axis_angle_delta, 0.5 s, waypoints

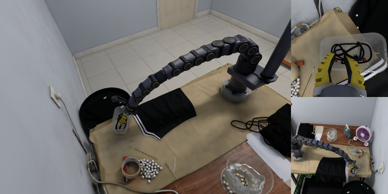R 697 -115 71, 59 -10 -80, -54 -79 -30, 22. Camera 740 438 802, -22 -64 -74, -89 43 -11

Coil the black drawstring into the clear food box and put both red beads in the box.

position: -3.1 0.6 4.8; rotation: -0.36 0.49 0.79 12.7; gripper: 2.0
